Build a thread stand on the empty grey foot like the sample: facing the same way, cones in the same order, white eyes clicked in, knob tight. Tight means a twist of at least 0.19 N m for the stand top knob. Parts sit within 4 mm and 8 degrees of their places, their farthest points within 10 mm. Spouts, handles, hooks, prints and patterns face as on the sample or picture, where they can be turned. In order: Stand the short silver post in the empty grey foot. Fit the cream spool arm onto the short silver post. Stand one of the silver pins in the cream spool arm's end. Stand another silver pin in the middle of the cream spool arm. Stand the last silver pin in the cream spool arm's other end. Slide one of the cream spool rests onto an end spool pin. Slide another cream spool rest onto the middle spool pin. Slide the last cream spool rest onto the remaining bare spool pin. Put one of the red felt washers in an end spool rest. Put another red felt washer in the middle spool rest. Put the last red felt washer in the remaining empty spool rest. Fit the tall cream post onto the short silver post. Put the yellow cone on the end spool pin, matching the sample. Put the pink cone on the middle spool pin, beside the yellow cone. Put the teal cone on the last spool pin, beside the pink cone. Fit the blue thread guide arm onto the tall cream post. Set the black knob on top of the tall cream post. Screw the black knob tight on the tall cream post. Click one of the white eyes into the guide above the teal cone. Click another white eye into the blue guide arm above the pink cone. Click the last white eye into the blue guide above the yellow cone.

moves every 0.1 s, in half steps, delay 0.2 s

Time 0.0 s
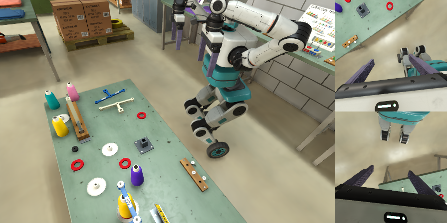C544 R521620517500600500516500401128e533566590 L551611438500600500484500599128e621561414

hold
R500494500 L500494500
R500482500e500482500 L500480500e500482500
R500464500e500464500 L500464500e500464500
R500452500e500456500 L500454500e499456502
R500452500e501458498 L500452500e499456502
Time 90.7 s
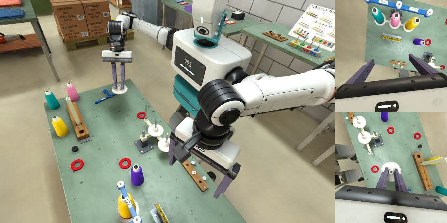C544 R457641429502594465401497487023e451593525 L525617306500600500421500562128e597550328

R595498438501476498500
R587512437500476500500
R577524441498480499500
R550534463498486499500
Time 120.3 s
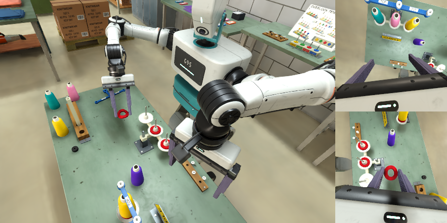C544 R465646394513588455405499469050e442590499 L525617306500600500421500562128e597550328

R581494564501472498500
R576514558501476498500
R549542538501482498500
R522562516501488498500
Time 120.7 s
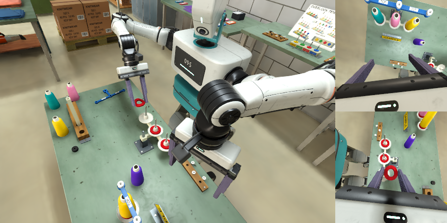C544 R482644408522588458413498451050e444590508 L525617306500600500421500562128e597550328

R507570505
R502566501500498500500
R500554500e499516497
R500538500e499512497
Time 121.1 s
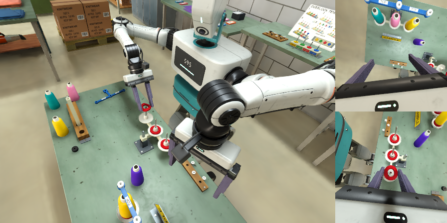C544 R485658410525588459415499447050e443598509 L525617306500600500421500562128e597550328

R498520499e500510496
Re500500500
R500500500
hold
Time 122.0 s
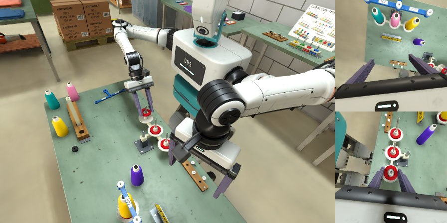C544 R485664410524588459415499447050e443599508 L525617306500600500421500562128e597550328

R500516500
R500520500
R500522500
R500520500
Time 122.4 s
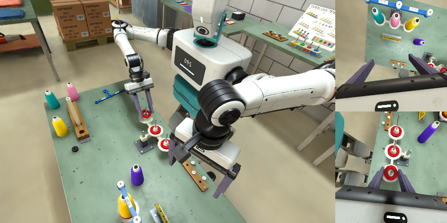C544 R485667410524589461415499447050e443600507 L525617306500600500421500562128e597550328

R498516499500500500519
R500508500
R500502500
hold
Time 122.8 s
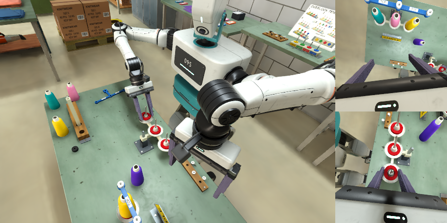C544 R485671410524589461415499447050e443602507 L525617306500600500421500562128e597550328

hold
hold
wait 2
R500480500
R497454501504500502500
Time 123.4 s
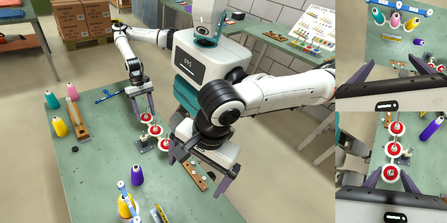C544 R485671410524589461415499447069e443602507 L525617306500600500421500562128e597550328

R491428501507500505500
R480410500510500506500
R465404501512500507500
R452408500511500505500e504446484
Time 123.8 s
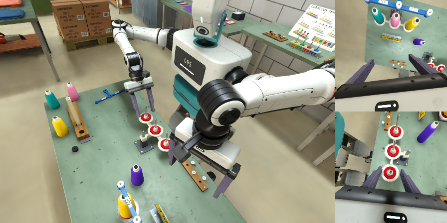C544 R483659410522591464415499447069e443594505 L525617306500600500421500562128e597550328

R436420497511500505500
R423430498512500507473
R412444498512500507500
R404454497512500507500
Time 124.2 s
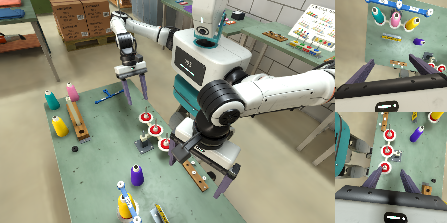C544 R471640410517594472415500447069e443585501 L525617306500600500421500562128e597550328

R398466494512500507500
R396474494511500509500
R393484496511500509500
R391488496511500509500e502484460
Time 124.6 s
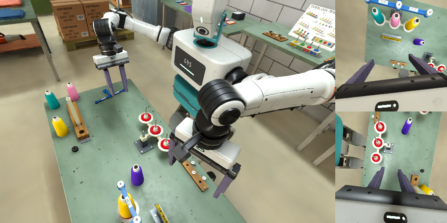C544 R450630409513597480416501446042e443581495 L525617306500600500421500562128e597550328

R389492495511502509500
R389494495511502509500
R389498497511500511500
R391502496511500511500
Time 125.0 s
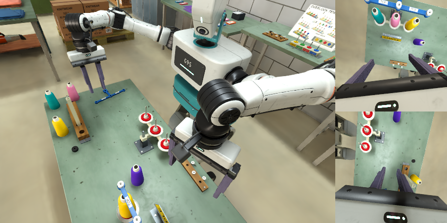C544 R424627408508599490415501447042e444579483 L525617306500600500421500562128e597550328

R400510495511500509500
R409518494510500508500
R432526497508500508500
R459530500506500507500
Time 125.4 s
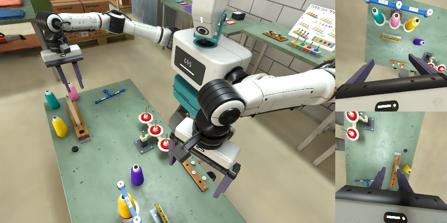C544 R405628407504600496416501446042e447579465 L525617306500600500421500562128e597550328

R480524500504500506500
R492512499
hold
hold
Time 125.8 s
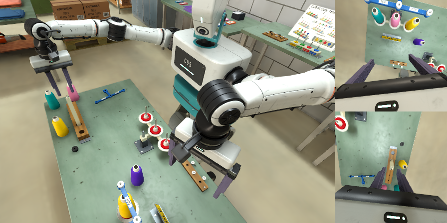C544 R397633407501600500416501446042e448581459 L525617306500600500421500562128e597550328

hold
R500504500
R500518500
R500538500500502500500
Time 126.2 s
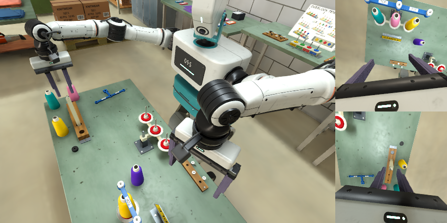C544 R397633407500600500416500446042e448581460 L525617306500600500421500562128e597550328

R500556500
R498564499
R500564500
R500560500499502502500
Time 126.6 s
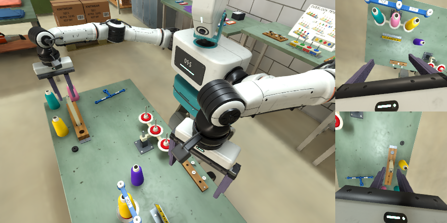C544 R397642407500600500415500447042e445586463 L525617306500600500421500562128e597550328

R500546500
R500530500
R500514500
hold
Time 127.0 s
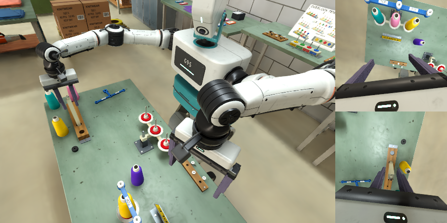C544 R397654407499600500415499448042e444591466 L525617306500600500421500562128e597550328

R500500500
R500500500500500500460
hold
hold
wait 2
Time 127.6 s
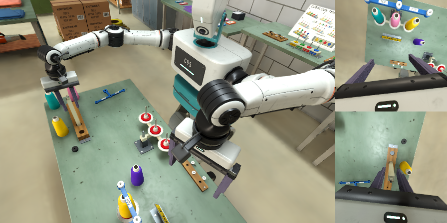C544 R397655407499600500415499448034e444591466 L525617306500600500421500562128e597550328

hold
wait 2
R500480500
R500460500
R501442498
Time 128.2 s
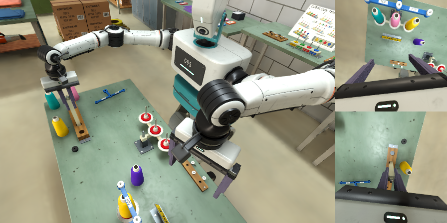C544 R397655407499600500415500448017e444591466 L525617306500600500421500562128e597550328

R510432498
R537430489
R567434480
R584446476
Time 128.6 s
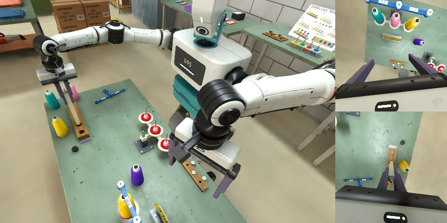C544 R399642406499600500415499448017e445584465 L525617306500600500421500562128e597550328

R591456475501498498500e506468516
R596466473
R598470472
R598474472
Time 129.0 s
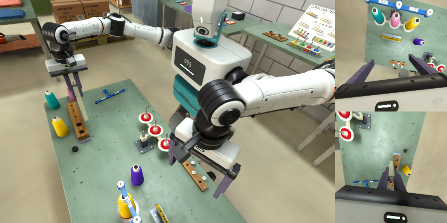C544 R417631401499600500415499447017e446577469 L525617306500600500421500562128e597550328

R598476472
R601478471
R601480471
R598482472
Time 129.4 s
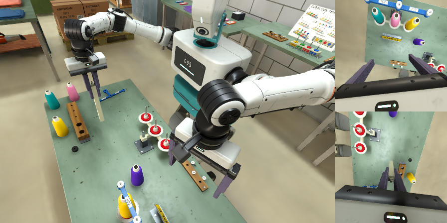C544 R439625395499600500415499447017e448573467 L525617306500600500421500562128e597550328

R599484470
R601488471
R601492471e526476463
R596500473
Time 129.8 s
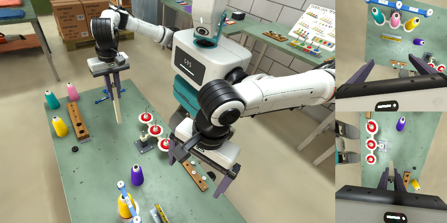C544 R461622389499600500415499447017e452569460 L525617306500600500421500562128e597550328

R586510475
R559520483
R527526492
R507518499
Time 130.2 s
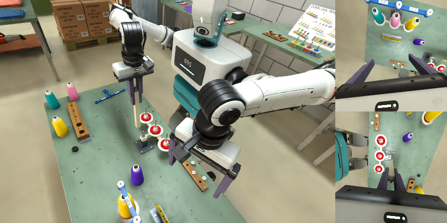C544 R481623383499600500415499447017e457566453 L525617306500600500421500562128e597550328

R501506498500498500500
R500500500
R500498500500500500500
hold
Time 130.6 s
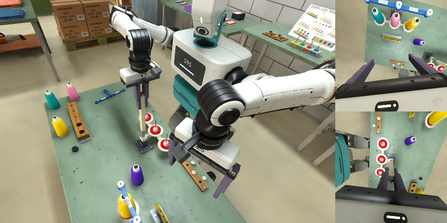C544 R483626383499600500416499446017e457567452 L525617306500600500421500562128e597550328

hold
hold
R500506500
R500510500
R500514500
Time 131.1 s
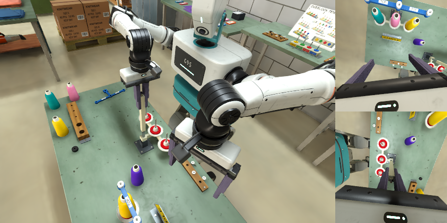C544 R483626383499600500415499447017e457567452 L525617306500600500421500562128e597550328

R500516500
R500522500
R500528500
R500536500
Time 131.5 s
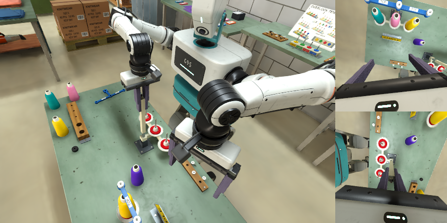C544 R483630383499600500415500447017e456569452 L525617306500600500421500562128e597550328

R500542500
R498536499
R497528501
R499526502
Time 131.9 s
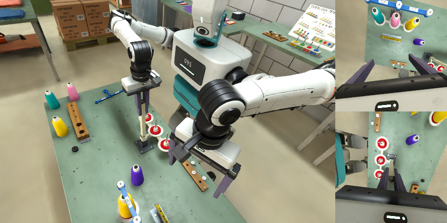C544 R483636383499600500415499447017e455572452 L525617306500600500421500562128e597550328

R500526500
R500524500
R498528499
hold
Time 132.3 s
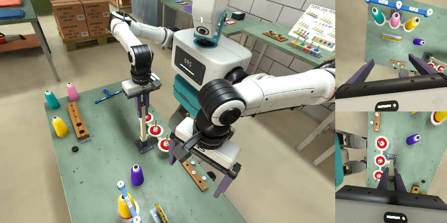C544 R483638383499600500415499447017e455573452 L525616306500600500421500562128e597550328

R497528501
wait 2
R497520501
R497512501
R497506501
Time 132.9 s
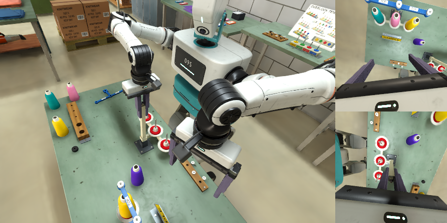C544 R483638383499600500415499447017e454573452 L525617306500600500421500562128e597550328

R499502502502500501514
R499500502
hold
hold
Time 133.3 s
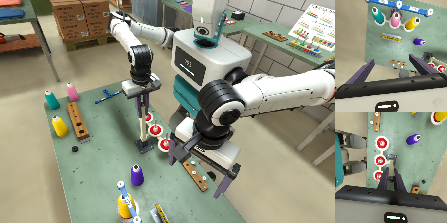C544 R483638383499600500416499447017e455573452 L525617306500600500421500562128e597550328

hold
hold
R500480500
R500460500
R500444500
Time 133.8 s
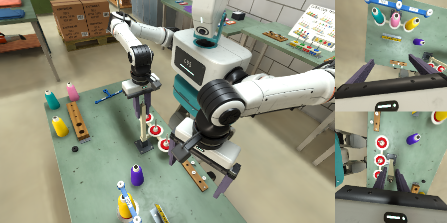C544 R483638383499600501415499447031e455572452 L525617306500600500421500562128e597550328

R500434500
R498426499499504497500
R489422500495508496500
R459430505491512496500
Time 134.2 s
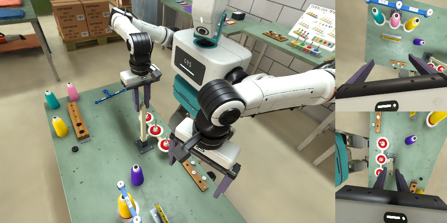C544 R483622383500600500415500448031e457566452 L525617306500600500421500562128e597550328

R428444511489516495500
R408474513490518494500e477502549
R399502514490518494500
R399522514489518495500
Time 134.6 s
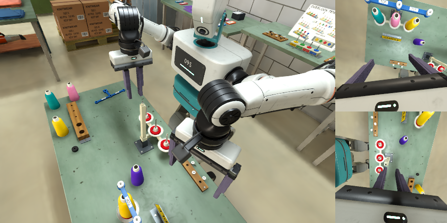C544 R472610384503600493410499456031e455564461 L525617306500600500421500562128e597550328

R399532514488520497536
R401538515488520497500
R401540513488518497500
R401544513487518499500
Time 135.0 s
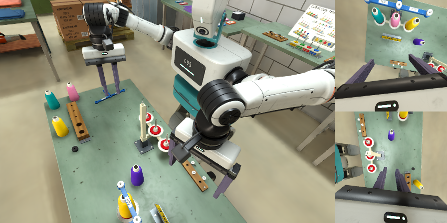C544 R450615387505599484405500469031e448571471 L525617306500600500421500562128e597550328

R403546514487518499500
R406548513486518498500
R404548512486518498500
R406550513487518499500
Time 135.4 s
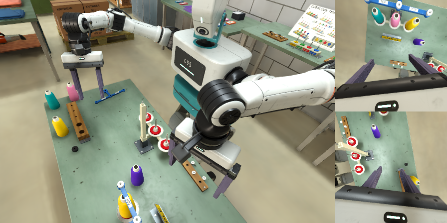C544 R428625390505596474402500483067e444580478 L525617306500600500421500562128e597550328

R406550513487520501500
R406552513487520501500
R406552513487518501500
R407554511488518502500
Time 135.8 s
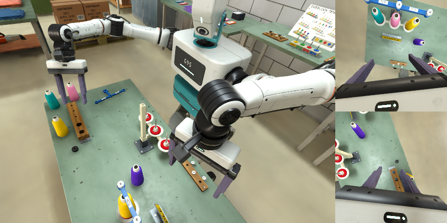C544 R407636392501593464400500497067e441588482 L525617306500600500421500562128e597550328

R408556512488518502500
R416562510488518504500
R426562510488518504500
R450552505490514502500
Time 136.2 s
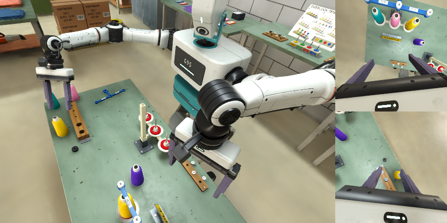C544 R387649395496590456401501510067e441597479 L525617306500600500421500562128e597550328

R476536501495508502500
R492518499
hold
hold
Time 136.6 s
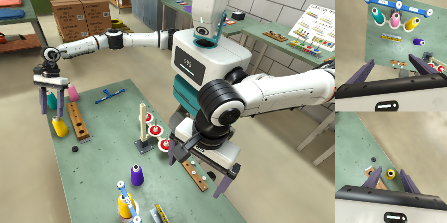C544 R378659396491587451402501519067e441602478 L525617306500600500421500562128e597550328

hold
R500500500
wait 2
R500520500
R500542500
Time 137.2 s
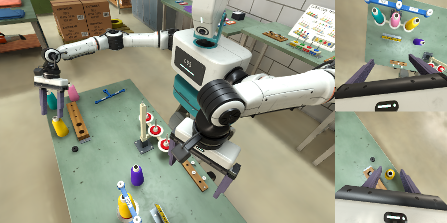C544 R378659396491587451402500519067e441602478 L525617306500600500421500562128e597550328

R501558498
R501558498497500501500
R502548501
R499534502
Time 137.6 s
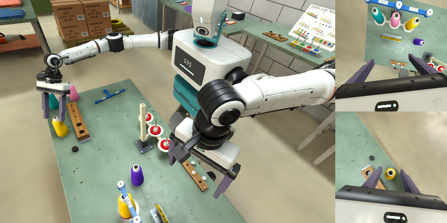C544 R378668396491587451402500519067e441607478 L525617306500600500421500562128e597550328

R500516500
hold
hold
R500500500500502500460
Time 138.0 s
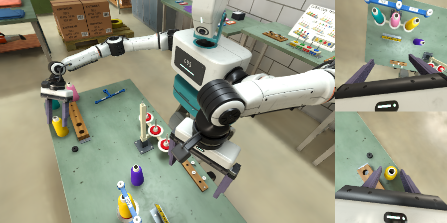C544 R378674396491586450402500519067e441610478 L525617306500600500421500562128e597550328

R500500500500500500460
R500500500500500500460
hold
R500500500500500500460
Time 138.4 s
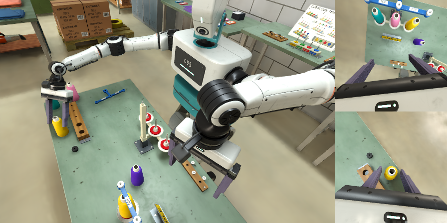C544 R378674396490586450402500519062e441610478 L525617306500600500421500562128e597550328

R500500500500500500490
R500500500500500500490
R500500500500500500490
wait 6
R504482500500498500500
R513460501500494500500
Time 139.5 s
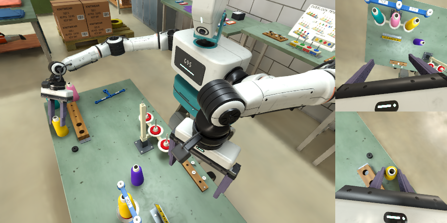C544 R378674396490586450402500519045e441610478 L525617306500600500421500562128e597550328

R539442505502488501500e496464542
R564434507500484500500
R582438511501482498500
R591444510501480498500
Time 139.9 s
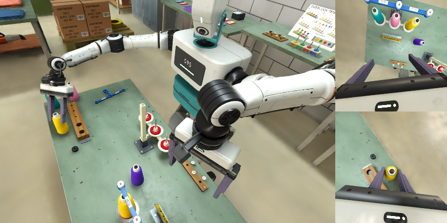C544 R384665397492586450401499513045e440603487 L525617306500600500421500562128e597550328

R594450509501480498500
R596454510501480498500
R598456510501480498500
R599458511501480498500
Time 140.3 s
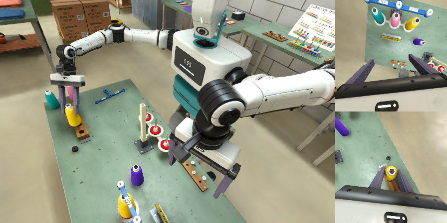C544 R403653399499587450400499499045e441598499 L525617306500600500421500562128e597550328

R598458510499480497500
R598460510499480497500e508480527
R599460511500480500500
R601462512501480498500
